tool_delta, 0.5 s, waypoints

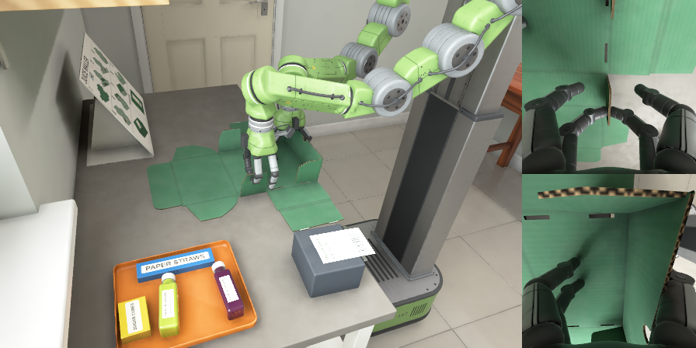R 103 628 978, 2 100 -1, 94 -2 34, 81, tips 19 -48 146, 18 49 146, -18 49 147, -18 -47 146. L 13 587 783, 0 100 0, 35 0 -94, 70, tips 18 43 144, 18 -43 144, -18 -7 139, -18 7 139. Base. Camera 1506, 2 59 81, 100 -3 0

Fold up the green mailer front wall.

R502504518494502500498i500498502m500498500r500487501 L519499490500500500512t500506503i500494502m500510496r500490496 B500500500
